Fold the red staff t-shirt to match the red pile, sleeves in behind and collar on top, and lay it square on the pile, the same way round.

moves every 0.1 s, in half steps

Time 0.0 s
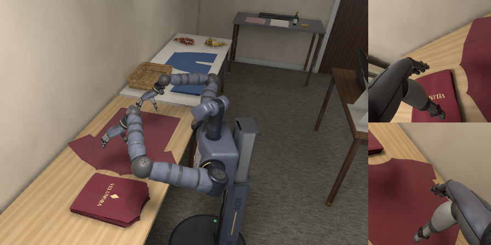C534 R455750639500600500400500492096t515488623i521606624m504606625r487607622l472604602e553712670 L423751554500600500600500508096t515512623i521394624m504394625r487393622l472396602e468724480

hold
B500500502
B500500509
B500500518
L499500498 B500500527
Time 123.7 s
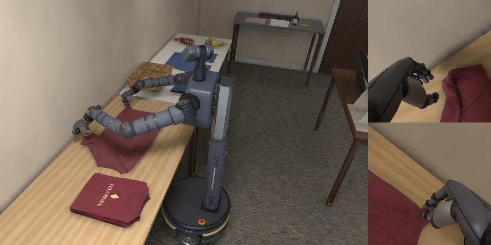C534 R400806744495600501404494527000t515534624i521549625m507549626r488547621l472549609e503756764 L351796630500600500597500478030t515475625i521431625m504431625r487431622l473428609e437743572

L489524505500486500500t500492498i500504499m500502499
L488524508500486500500t500499500i500502500m500501500
L488528508500484500500t500494499i500503500m500502500
L488526508500484500500t500491498i500504499m500503499
L489524507500484500500t500502500i500499500m500501500
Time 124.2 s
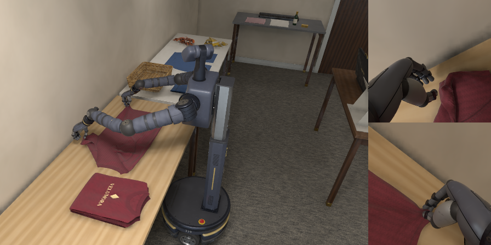C534 R400806744495600501404494527000t515534624i521549625m507549626r488547621l472549609e503756764 L347803632501600500600499492018t515467623i521435624m504433625r487432622l473430609e435744580

L491520506500486500500i500498501
L493516504500490500500i500498501
L496510501
hold
hold
L500498500
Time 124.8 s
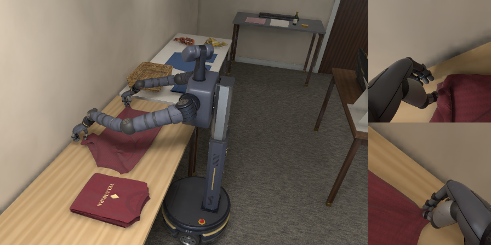C534 R400806744495600501404494527000t515534624i521549625m507549626r488547621l472549609e503756764 L346806632501600500600499498026t515474624i521433625m504433625r487432622l473430609e435746585

hold
hold
L498500501500504500500
L496502501500510500500
L496508501501514502500
L497512503501516502500
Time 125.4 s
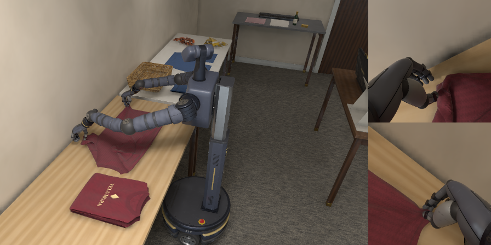C534 R400806744495600501404494527000t515534624i521549625m507549626r488547621l472549609e503756764 L345807633500600500600500490026t515474624i521433625m504433625r487432622l473430609e435746585

L498516501500514500500
L500520500500512500500
L501526502500508500500
L500528500
L500518500
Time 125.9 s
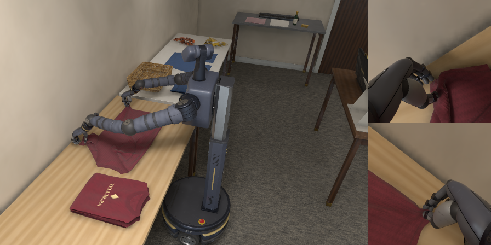C534 R400806744495600501404494527000t515534624i521549625m507549626r488547621l472549609e503756764 L345813633500600500598500483026t515474624i521433625m504433625r487432622l473430609e436748587

L500506500
hold
hold
L500502500
L500504500
L500506500
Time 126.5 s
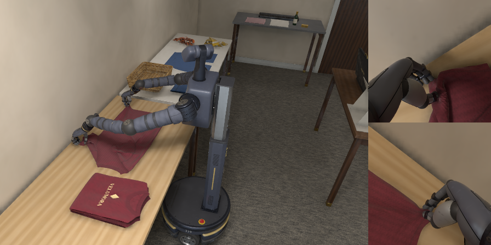C534 R400806744495600501404495527000t515534624i521549625m507549626r488547621l472549609e503756764 L345814633500600500599500483026t515474624i521433625m504433625r487432622l473430609e436749588

L500506500
L502504499
L502504499
L500506500
L500508500t499500501
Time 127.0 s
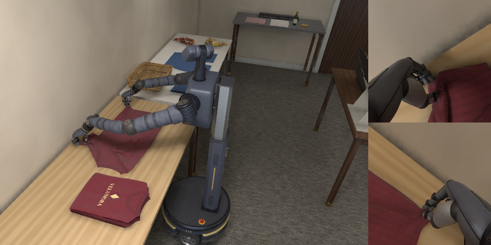C534 R400806744494600501404494527000t515534624i521549625m507549626r488547621l472549609e503756764 L345815633500600500599500483026t515473624i521433625m504433625r487432622l473430609e437749588

hold
hold
L499510498t500501500
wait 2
L499510498t501495500i500505500m500505500r500505500l500505500
hold
L499512498i500505500m500505500r500505500l500505500
